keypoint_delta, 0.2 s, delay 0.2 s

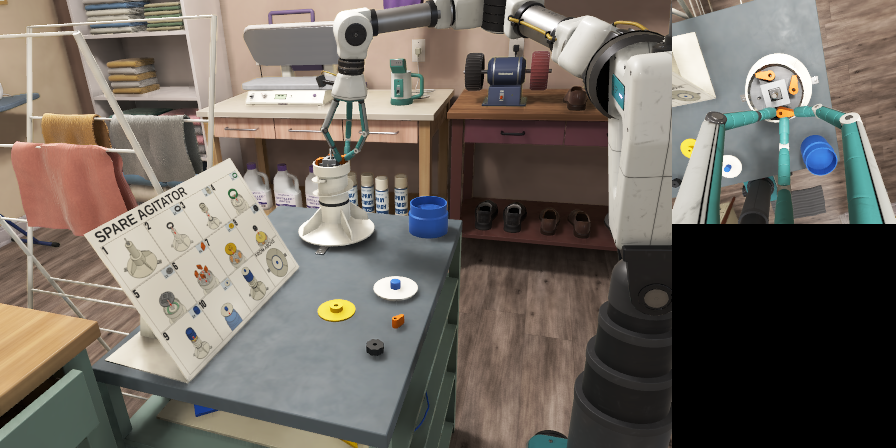R 0 372 1244, -11 99 9, 89 6 44, 16, tips 0 -19 199, 18 12 199, -1 1 198. Base. Camera 586, -3 41 91, 100 7 0

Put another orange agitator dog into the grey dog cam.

R503499502495500493503501503t500496500i503501500m497502500 B500500500
